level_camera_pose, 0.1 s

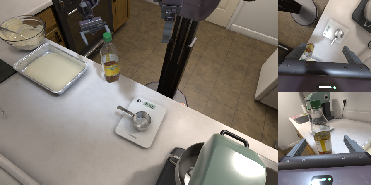R -173 570 717, 43 16 -89, -90 7 -42, 110. L 95 318 471, 0 100 0, -6 0 -100, 110. Camera 750, 4 82 57, 100 -5 0
R457642429543516411410507458110 L524579368500600500494500400110

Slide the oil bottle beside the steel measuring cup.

R460645431541506409409501459110 L524579368500600500453500411110
